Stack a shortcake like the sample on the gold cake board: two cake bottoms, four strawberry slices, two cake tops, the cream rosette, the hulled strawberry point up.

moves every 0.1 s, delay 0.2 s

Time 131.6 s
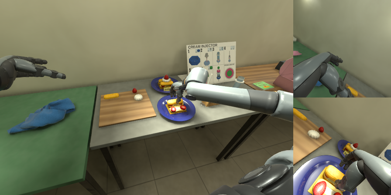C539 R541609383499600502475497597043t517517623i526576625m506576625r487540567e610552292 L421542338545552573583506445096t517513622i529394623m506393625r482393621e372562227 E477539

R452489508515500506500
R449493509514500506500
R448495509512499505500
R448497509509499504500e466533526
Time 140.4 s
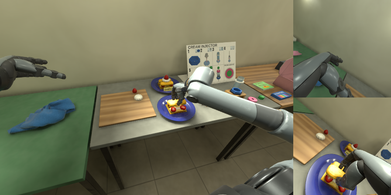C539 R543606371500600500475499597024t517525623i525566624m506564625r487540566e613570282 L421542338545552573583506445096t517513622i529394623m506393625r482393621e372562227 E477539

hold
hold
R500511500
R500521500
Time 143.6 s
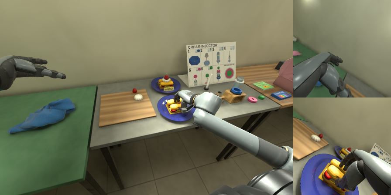C539 R545612372492594532477467591034t516522624i526572625m506572625r487540567e613586266 L421542338545552573583506445096t517513622i529394623m506393625r482393621e373562227 E477539

R500494500
R500488500t500497500i500503500m500503500
R499487502497500499500t500491500i501508500m500509500
R499489504494500498500t500486500i501513500m500514500
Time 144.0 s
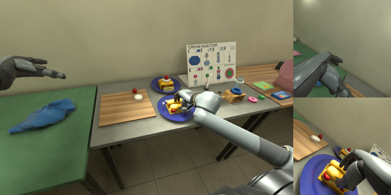C539 R545611372492594532477467591034t516521624i526572625m506572625r487540567e613586266 L421542338545552573583506445096t517513622i529394623m506393625r482393621e373562227 E477539

R499494507491500498500t500483500i502516500m500517500
R498497508489500497500t500485500i501515500m500515500
R498498508489500497500
R498499507489500497500
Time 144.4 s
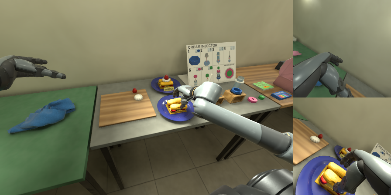C539 R544607373494597522476477594066t516506624i527588625m506588625r487540567e614579272 L421542338545552573583506445096t517513622i529394623m506393625r482393621e373562227 E477539

R499500507488500497500
R499500507488500497500
R498500508489500497500
R498500508489500497500
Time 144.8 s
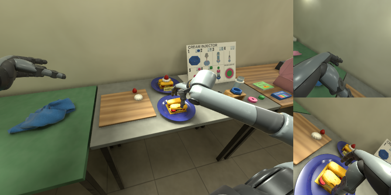C539 R543607376499600504475495597080t516499624i528595625m506595625r487540567e613571283 L421542338545552573583506445096t517513622i529394623m506393625r482393621e373562227 E477539

R499500507489500497500
R499501507490500497500
R499501506493500498500
R499502505495500499500
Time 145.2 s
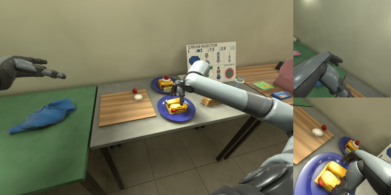C539 R543607379503599487476513596080t516499624i528595625m506595625r487540567e609565293 L421542338545552573583506445096t517513622i529394623m506393625r482393621e373562227 E477539

R499507503
R499513500
R500513500e500500500
R501510500
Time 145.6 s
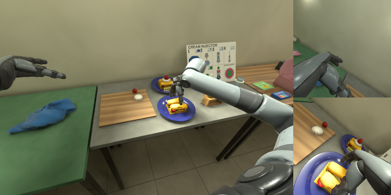C539 R542609380505598481476520595080t516499624i528595625m506595625r487540567e605567298 L421542338545552573583506445096t517513622i529394623m506393625r482393621e373562227 E477539

hold
hold
R499500500
hold
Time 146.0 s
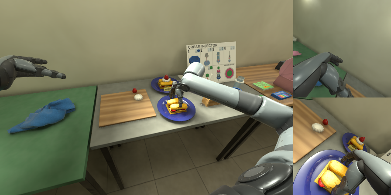C539 R542613380505598481476519595080t516499624i528595625m506595625r487540567e606567297 L421542338545552573583506445096t517513622i529394623m506393625r482393621e373562227 E477539

R500500500500501500500
R499500498500504500500
R498500495500507500500
R499500495500506500500
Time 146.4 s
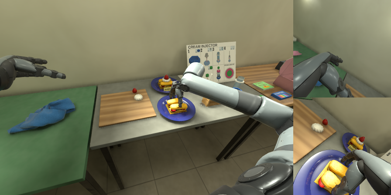C539 R542613380504598481477519595080t516499624i528595625m506595625r487540567e606567297 L421542338545552573583506445096t517513622i529394623m506393625r482393621e373562227 E477539

R500499496
R501500496
R502500496
R501500496
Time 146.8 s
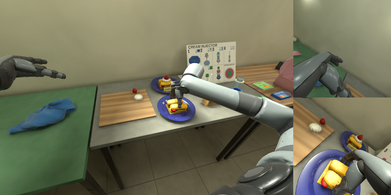C539 R542613378503598481483519597080t516499624i528595625m506595625r487540567e606567297 L421542338545552573583506445096t517513622i529394623m506393625r482393621e373562227 E477539

R501499496
hold
R500500499
hold
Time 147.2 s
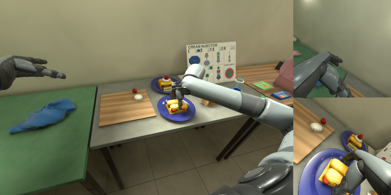C539 R542613377503598481483519597080t516499624i528595625m506595625r487540567e607566295 L421542338545552573583506445096t517513622i529394623m506393625r482393621e373562227 E477539

hold
R500489502
R499478504
R499473504
R499476502
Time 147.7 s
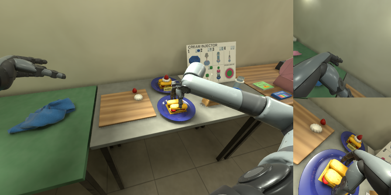C539 R542610377503598481483519597080t516499624i528595625m506595625r487540567e607565295 L421542338545552573583506445096t517513622i529394623m506393625r482393621e372562227 E477539

R500486500
R501495500
hold
R500500500
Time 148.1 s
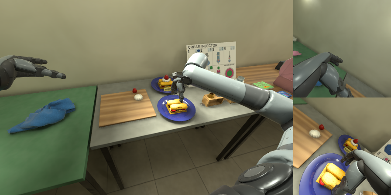C539 R542602378503598481483519597080t516499624i528595625m506595625r487540567e607562297 L421542338545552573583506445096t517513622i529394623m506393625r482393621e373562227 E477539

hold
Rt500499500i500502500m500494499
Rt501495500i501505500m500474492
Rt501491499i501508500m500455471
Rt501491498i501507499m500459456
Rt500493498i500505499m500477461
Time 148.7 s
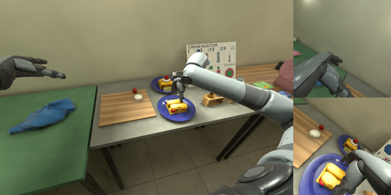C539 R542602378503598481483519597078t516497624i528597625m506585623r487540567e607562297 L421542338545552573583506445096t517513622i529394623m506393625r482393621e373562227 E477539

hold
hold
hold
hold
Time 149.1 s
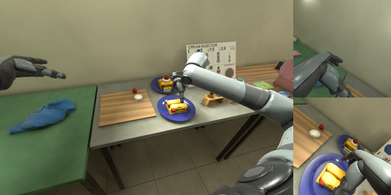C539 R542602378503598481483519597070t517487622i529604624m506544577r487540567e606562297 L421542338545552573583506445096t517513622i529394623m506393625r482393621e373562227 E477539

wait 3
R492496503504502502500t500512502i500495501
R483492506508504505500t500518502i499490501
R477491507511506508500t500516502i499488501
R474493508512507511500t500506500i499487500
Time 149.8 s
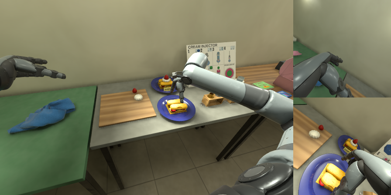C539 R541601379502599483484517597068t517489622i529604624m506544575r487540567e606563297 L421542338545552573583506445096t517513622i529394623m506393625r482393621e372562227 E477539

R473495509511508512500t500504500i500497500
R472497510509508513500t500514500i499489501m500500498r500500498
R470499512508509514500t500502500i500499500m500500499r500500499
R468501513506510514500t500507500i499492500m500500499r500500499
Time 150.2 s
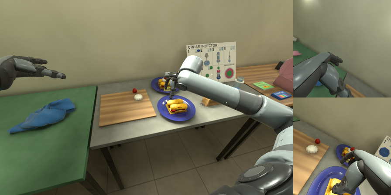C539 R529598383486599500494499600046t517504624i527589625m506544575r487540567e605568298 L421542338545552573583506445096t517513622i529394623m506393625r482393621e373562227 E477539

R467503514503511514500t500494500i500502500m500500501r500500501
R465506515499511514500i500502500
R463509516495511512500
R462511516492511510500
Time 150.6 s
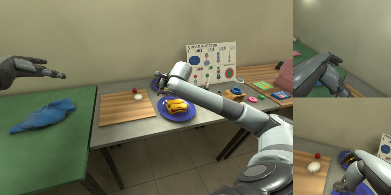C539 R513598390465593513513491599039t517509624i527585626m506544574r487540566e594582305 L421542338545552573583506445096t517513622i529394623m506393625r482393621e373562227 E477539

R468513513492509507500
R477512510493507504500
R488507505495504502500
hold
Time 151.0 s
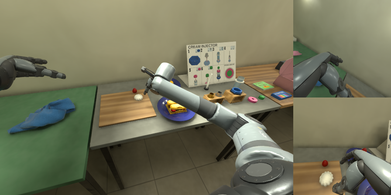C539 R499603396455589509526504596043t517506624i527587625m506544575r487540567e582587312 L421542338545552573583506445096t517513622i529394623m506393625r482393621e373562227 E477539

hold
R501499500
R499500501
R491506501
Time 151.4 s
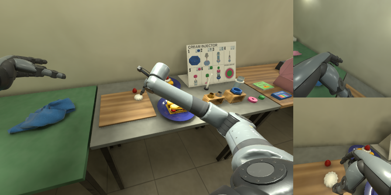C539 R495605397454588506529508595043t517506624i527587625m506544575r487540567e578588314 L421542338545552573583506445096t517513622i529394623m506393625r482393621e372562227 E477539

R483513501500499500500
R482521502
R486525502e492506500
R493523500
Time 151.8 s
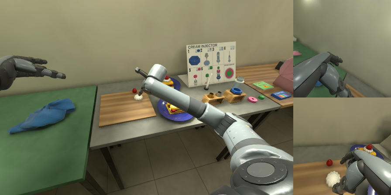C539 R492608397454589506529509595043t517506624i527587625m506544575r487540567e575589315 L421542338545552573583506445096t517513622i529394623m506393625r482393621e372562227 E477539

R498517500
R500513500
R500508500
R500504499
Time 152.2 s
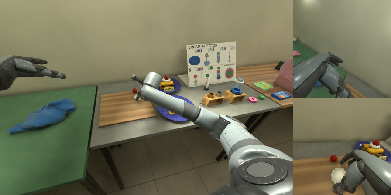C539 R488618398454589506529508595043t517506624i527587625m506544575r487540567e572592314 L421542338545552573583506445096t517513622i529394623m506393625r482393621e372562227 E477539

hold
hold
Rt500501500i500499500
Rt500507500i499494500
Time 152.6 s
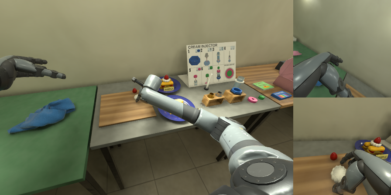C539 R488619398454589506529508595043t517506624i527587625m506544575r487540567e572593314 L421542338545552573583506445096t517513622i529394623m506393625r482393621e373562227 E477539

Rt500510500i499490500
Rt500509500i499490500
Rt500507500i500496500
Rt500499499i500498499
Rt501500499i500497499m500500497r500500498
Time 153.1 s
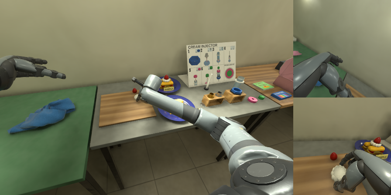C539 R488619398454589506529508595032t517513624i526580625m506544575r487540567e572593314 L421542338545552573583506445096t517513622i529394623m506393625r482393621e373562227 E477539

Rt501501499i500494499r500500497
R500499500t501504500m500500497
Rt500505500m500500497r500500497
R500496500
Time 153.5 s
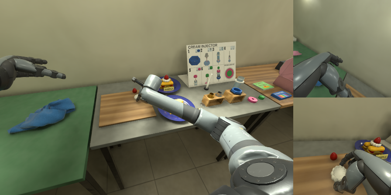C539 R488619398454589506529508595033t517512623i526578625m506544573r487541565e572593314 L421542338545552573583506445096t517513622i529394623m506393625r482393621e373562227 E477539

R500487500m500500498r500501498
R500477500
R500475500
R500478500
